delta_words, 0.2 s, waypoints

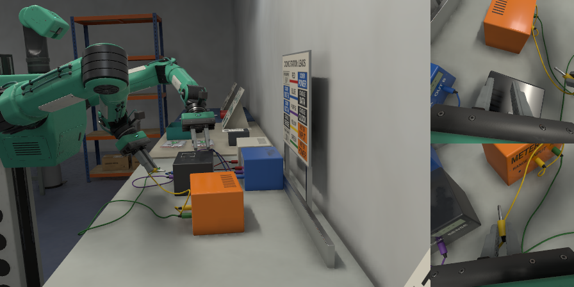R -213 298 1235, 57 79 -24, -38 -1 -93, 12. L -55 251 1317, 11 76 -63, -98 0 -17, 30. Base. Camera 1210, -1 18 98, 100 4 0

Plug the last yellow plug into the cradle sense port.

R left 15 down 25 away 75 tipaway 1 ccw 20 close 12 L tipaway 0 B501501500
